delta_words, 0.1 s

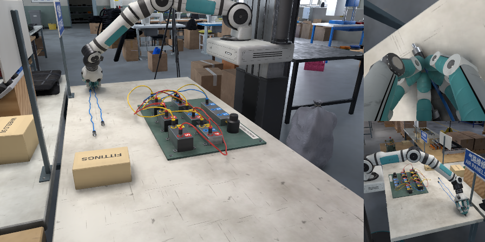R -482 416 1497, -23 77 60, 28 64 -72, 9, tips 0 -12 147, 12 -4 147, 8 10 148, -8 10 148, -12 -4 147. Base. Camera 437, 0 39 92, 100 0 0

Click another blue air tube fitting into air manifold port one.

R right 0 close 9t500501500i499501499m498499499r503499499l501501499 B500500500
